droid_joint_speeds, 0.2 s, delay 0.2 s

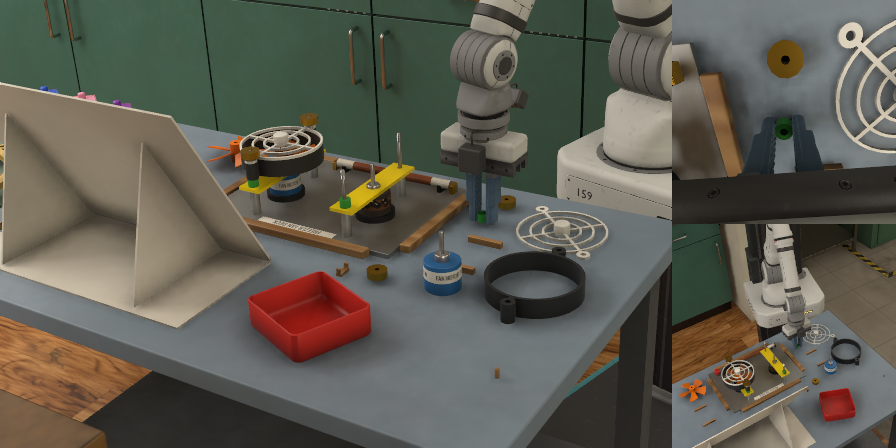R joints 4 14 133 -1 32 -17, 429 -27 17, 1 -1 -100, -24 97 -1, 15. Torso joints 433. Base. Camera 1481 894 699, -58 -68 -44, -74 67 -7

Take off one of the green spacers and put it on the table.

[0.03, -0.01, 0.02, 0.07, -0.02, -0.09, 0.77, 0.000, 0.000, 0.000, 0.00]
